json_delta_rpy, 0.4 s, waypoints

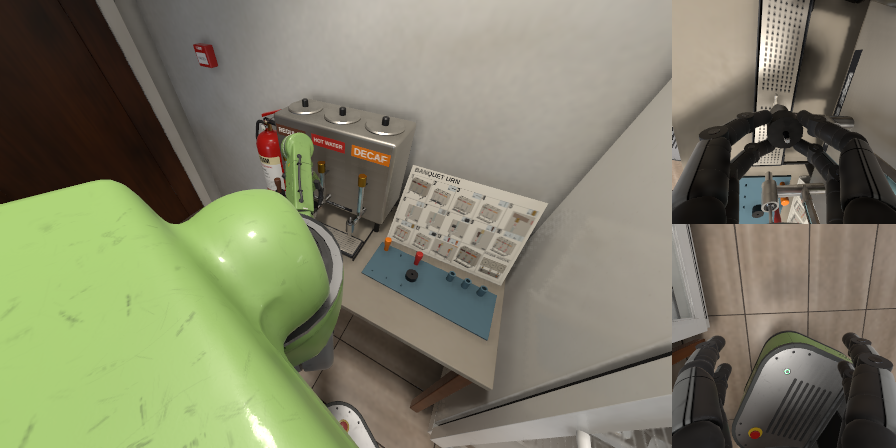R 224 -234 436, -3 -15 -99, -89 -45 9, 126, tips 18 -74 147, 18 74 147, -18 74 147, -18 -74 147. L 353 687 912, 16 7 -98, 81 56 17, 26, tips 19 21 147, 18 -21 145, -18 -17 144, -18 19 147. Base. Head 58 46. Camera 74 69 1499, 37 59 -72, 85 -53 0

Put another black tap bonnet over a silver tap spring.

{"right": {"position": {"x": 0.1, "y": 0.5, "z": 0.3}, "rotation": {"roll": -0.1, "pitch": 0.0, "yaw": 0.0}, "thumb": {"thumb_x": 0.0, "thumb_y": 0.1, "thumb_z": 0.0}, "index": {"index_x": 0.0, "index_y": -0.2, "index_z": 0.1}, "middle": {"middle_x": 0.0, "middle_y": -0.1, "middle_z": 0.1}, "ring": {"ring_x": 0.0, "ring_y": 0.1, "ring_z": 0.0}}, "left": {"position": {"x": -0.3, "y": 1.5, "z": -3.1}, "rotation": {"roll": -5.1, "pitch": -0.9, "yaw": 30.5}, "grip": 0.28, "thumb": {"thumb_x": 0.0, "thumb_y": 4.7, "thumb_z": -1.0}, "index": {"index_x": 0.0, "index_y": -4.2, "index_z": 0.0}, "middle": {"middle_x": 0.0, "middle_y": -5.2, "middle_z": 1.1}, "ring": {"ring_x": 0.0, "ring_y": 5.0, "ring_z": -1.0}}, "base": {"forward": -0.1, "left": 0.1, "turn_left": 0.0}}
